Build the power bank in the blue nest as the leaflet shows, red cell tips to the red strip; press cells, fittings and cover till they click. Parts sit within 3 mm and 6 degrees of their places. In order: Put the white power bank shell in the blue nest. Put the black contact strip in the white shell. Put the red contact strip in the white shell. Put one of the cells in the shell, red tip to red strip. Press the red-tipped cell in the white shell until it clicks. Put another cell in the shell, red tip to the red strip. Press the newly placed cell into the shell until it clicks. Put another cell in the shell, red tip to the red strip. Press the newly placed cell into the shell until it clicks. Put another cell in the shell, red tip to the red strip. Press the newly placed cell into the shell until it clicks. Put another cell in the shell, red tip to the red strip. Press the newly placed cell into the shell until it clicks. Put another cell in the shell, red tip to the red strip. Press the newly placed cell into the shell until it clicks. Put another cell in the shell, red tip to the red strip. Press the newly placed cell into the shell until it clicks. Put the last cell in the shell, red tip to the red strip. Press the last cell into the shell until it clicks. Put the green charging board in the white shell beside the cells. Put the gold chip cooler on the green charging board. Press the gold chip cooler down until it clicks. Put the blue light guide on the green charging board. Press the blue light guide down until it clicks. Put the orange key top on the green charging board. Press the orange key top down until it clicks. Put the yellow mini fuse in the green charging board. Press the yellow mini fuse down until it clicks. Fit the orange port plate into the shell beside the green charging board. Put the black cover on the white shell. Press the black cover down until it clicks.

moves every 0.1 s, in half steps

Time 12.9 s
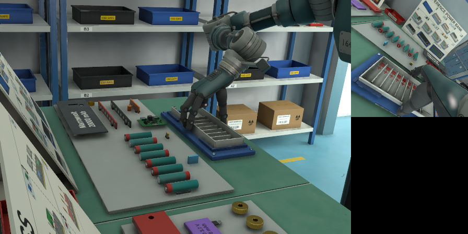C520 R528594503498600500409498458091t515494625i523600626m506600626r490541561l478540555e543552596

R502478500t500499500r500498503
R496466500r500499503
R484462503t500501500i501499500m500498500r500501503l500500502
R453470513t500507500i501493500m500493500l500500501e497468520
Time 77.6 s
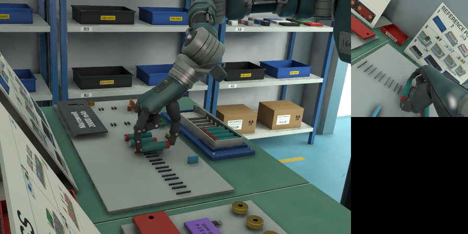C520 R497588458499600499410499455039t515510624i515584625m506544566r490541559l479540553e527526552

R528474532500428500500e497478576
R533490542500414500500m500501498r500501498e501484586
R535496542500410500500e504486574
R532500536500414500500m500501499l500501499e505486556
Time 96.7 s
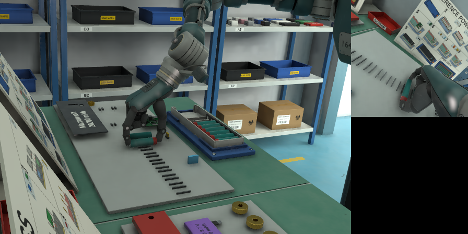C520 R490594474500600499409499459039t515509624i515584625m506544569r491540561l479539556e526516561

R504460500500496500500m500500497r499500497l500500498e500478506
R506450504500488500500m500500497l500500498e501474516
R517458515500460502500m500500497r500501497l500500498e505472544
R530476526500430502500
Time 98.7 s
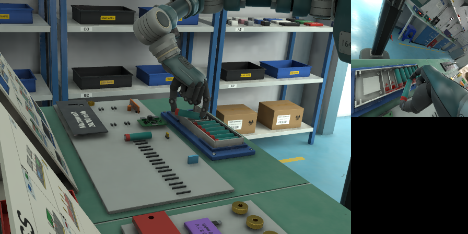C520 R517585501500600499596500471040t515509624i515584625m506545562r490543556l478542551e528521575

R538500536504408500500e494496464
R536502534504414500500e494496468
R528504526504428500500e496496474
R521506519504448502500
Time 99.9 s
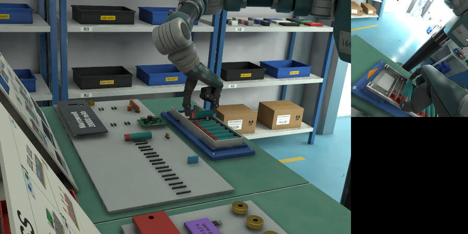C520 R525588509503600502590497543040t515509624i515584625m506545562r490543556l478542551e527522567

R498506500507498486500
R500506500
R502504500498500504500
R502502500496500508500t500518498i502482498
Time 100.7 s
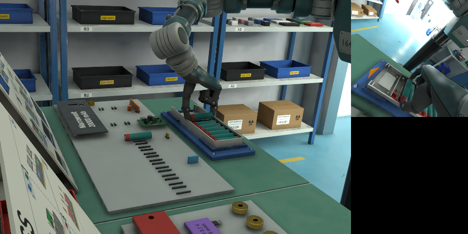C520 R524590509503600502590497544040t515509624i515584625m506545562r490543556l478542551e527523567

Rt501499500i500501500
R502500500t500498500i500502500
Rt500498500i500502500
Rt500495500i500506500m500499502r500499501l500499501
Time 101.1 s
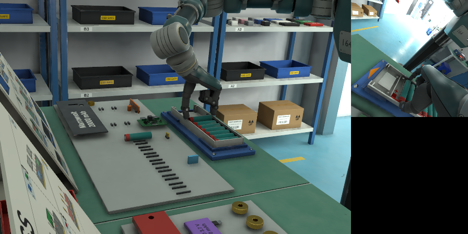C520 R524589509502600502590497544044t515507624i515587625m506545562r490543556l478542551e527523567

Rt500493500m500499506r500499502
Rt500495500m500499508r500498506l501498505
Rt500499500m500499507r500499504l501499504
R502498498m500500505r500499507l501499506
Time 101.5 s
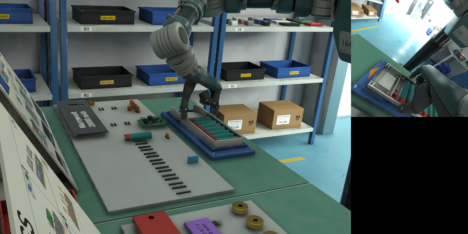C520 R524590510502600502590497544052t515501624i515592625m506543570r490541561l479540555e527523567

R498494496498502502500m500500504r500499505
R490492493496502506500r500499503l500499503
R471494484r500500502
R454500475r500500501l500500501e498500460
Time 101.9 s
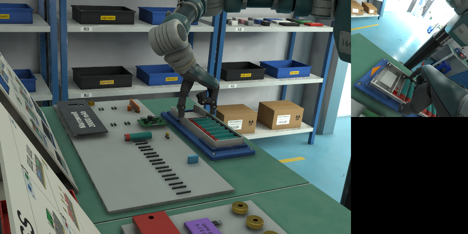C520 R521588508500600500590500543051t515502624i515592625m506543574r490540565l478539559e527522566

R459506476e497498456
R475508485e498504470
R492512494e499510484
R500520498e502512494
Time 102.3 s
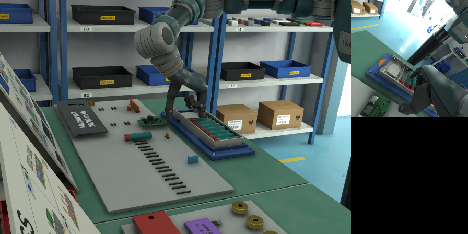C520 R514590504500600500590500543051t515502624i515592625m506543574r490540566l479539559e526523560

R502522500
R504530500
R504532500i501499501
R504534500i501498501
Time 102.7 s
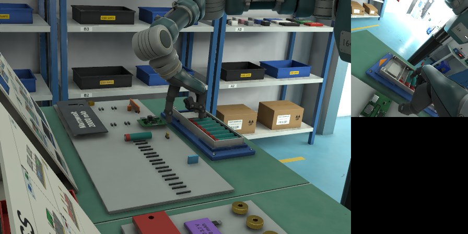C520 R514591504502600501590498543051t515502624i515593625m506543574r490540566l479539559e526524558

hold
Ri501497501
R506532502
Ri501496501
R506530502
R506520502
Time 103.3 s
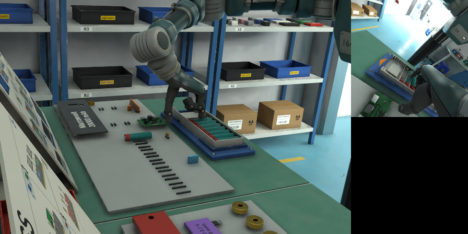C520 R514591504504600502590496543051t515502624i515593625m506543574r490540566l479539559e527524557

R506506502497502510500i501496501
R504494502
R504482500496502508500
R500470496496512506500
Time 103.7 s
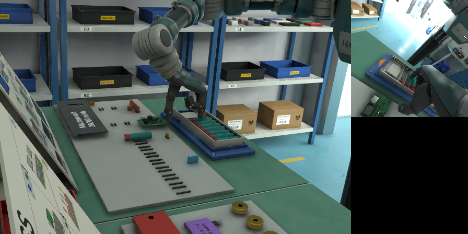C520 R514590505501600501591498542050t515502624i516590626m506543574r490540566l479539559e526523559

R496464492498526504500i500501500
R487476487500552502500i499502500e501490516
R479492481500576502500e501496522
R473500478498588502500
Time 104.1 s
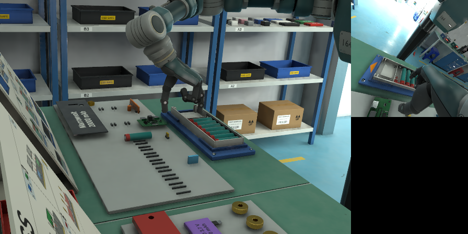C520 R512585502500600501600500509051t515502624i515591626m506543574r490540566l479539559e526521563

R473500478498590502500
R475500477498592502500e505506548
R475500477498592500500e507504550
R475498477498590500500e509498552
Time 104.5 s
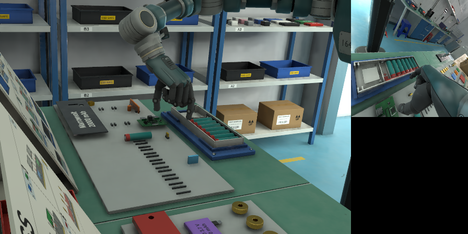C520 R505585497500600501584501447051t515502624i515591626m506543574r490540566l479539559e527522572

R475500477498590502500e509496550
R475500477498590502500e511490549
R475500477498590502500e511484543
R475498477498590502500e508474532
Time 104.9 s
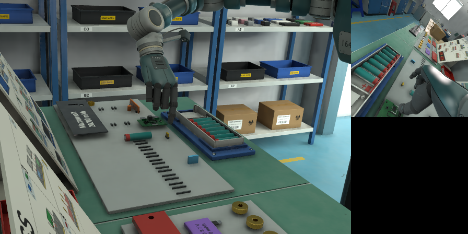C520 R499585493500600500535500406051t515502624i515591626m506543574r490540566l479539559e529520581

R477498477498588502500e505466518
R479496479496580502500e502452504
R483500481496568502500e499444486
R483498483498562502500
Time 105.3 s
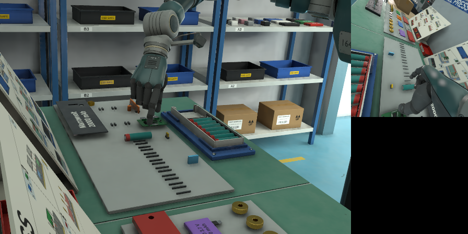C520 R495585489500600499484499401051t515502624i515591626m506543574r490540566l479539559e530510583

R485498485500560500500e498448468
R487498485500558500500e496478474
R487500485500558500500e493514480
R481502481500568500500e491532479
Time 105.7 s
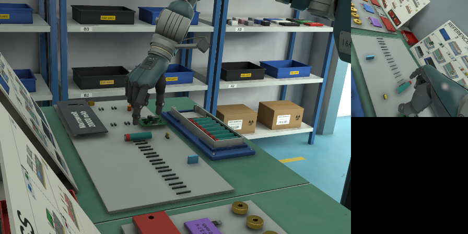C520 R491585486500600499441499420051t515502624i515591626m506543574r490540566l479539559e529504577

R477502479498578500500e490526463
R481510481498568502500
R489522485500548502500
R496524492500526500500
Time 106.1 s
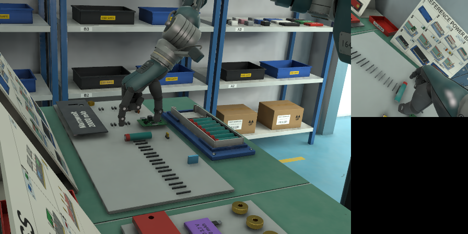C520 R486587482499600498411499454051t515502624i515591626m506543574r490540566l479539559e527509569

R500520498500512500500
R502510502
hold
hold
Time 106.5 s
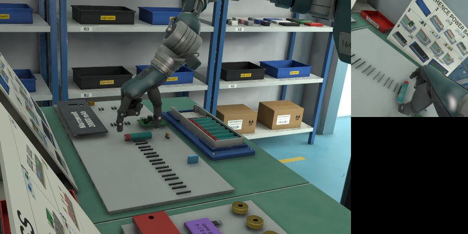C520 R486590482499600498409499459051t515502624i515591626m506543574r490540566l479539559e527511568

R504512498
R504524498t500503500
R504526498t500509500i500494500
R502516498500502500500t500512500i500490500
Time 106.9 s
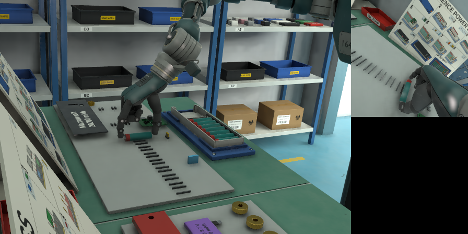C520 R486595482500600498409499459043t515507624i515588626m506543574r490540566l479539559e527513567

Rt500505500i500491500
R502500500i500501500
Rt501508500i501495500m500500498r500500498l500500499
Rt501516499i501488500m500500497r500500497l501500497
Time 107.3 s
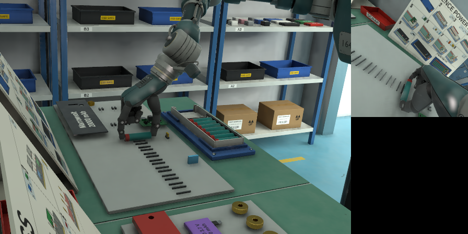C520 R486595482500600498409499460040t515509624i515586626m506543573r490540565l478539559e527514567

Rt501517499i501485499m500500497r500500497
R502490498t500518498i501483498m500500497r500500497l501501497
R502478498m500500497r500500497
R504464500t501518498m500500497r500500497l500500498e502476508
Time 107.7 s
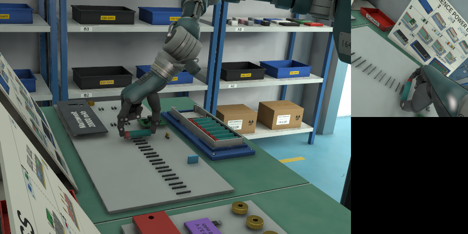C520 R486592482499600499409499460039t515511624i515585625m506543569r490540561l479540555e527513567

R510456507m500500497r500500497l500500498
R534460528
R561470548m500500497r500501497l500501498
R576482566500498500500e516486573
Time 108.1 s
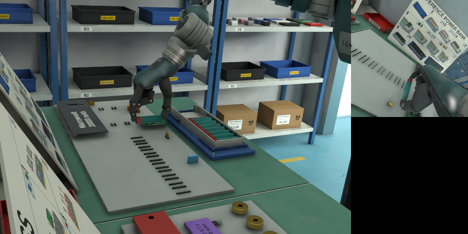C520 R494585489499600498409498459039t515511624i515586625m507543566r490541558l479541553e528508575

R582492569e521488577
R582500571m500501498r499501499l500501499e525498577
R582502569e526506575
R580500567502498500500e528506570
